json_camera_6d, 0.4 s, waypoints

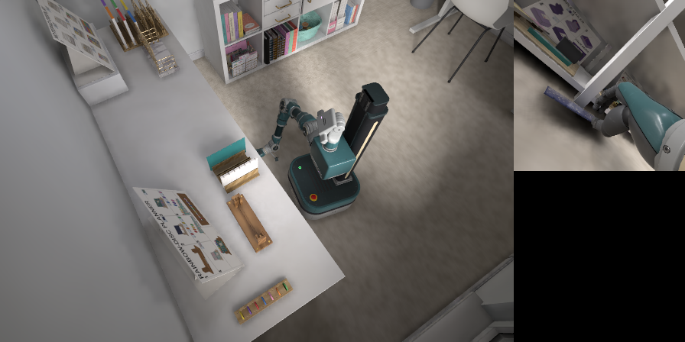R -56 -55 2198, -60 55 59, -66 9 -75, 13, tips 14 33 124, 24 61 125, 6 61 126, -10 40 66, -21 39 60. Base. Camera 1990, -1 -46 -89
{"arm": {"position": [-0.056, -0.055, 2.198], "rotation": [0.460, 0.833, -0.306, -0.657, 0.088, -0.748], "gripper": 0.013, "thumb": [0.014, 0.033, 0.124], "index": [0.024, 0.061, 0.125], "middle": [0.006, 0.061, 0.126], "ring": [-0.010, 0.040, 0.066], "little": [-0.021, 0.039, 0.060]}, "base": [0.000, 0.000, 0.000]}

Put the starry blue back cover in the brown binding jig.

{"arm": {"position": [-0.072, -0.061, 2.167], "rotation": [0.454, 0.833, -0.317, -0.614, 0.034, -0.789], "gripper": 0.006, "thumb": [0.016, 0.040, 0.123], "index": [0.024, 0.061, 0.125], "middle": [0.006, 0.061, 0.126], "ring": [-0.010, 0.040, 0.066], "little": [-0.021, 0.039, 0.060]}, "base": [0.000, 0.000, 0.001]}
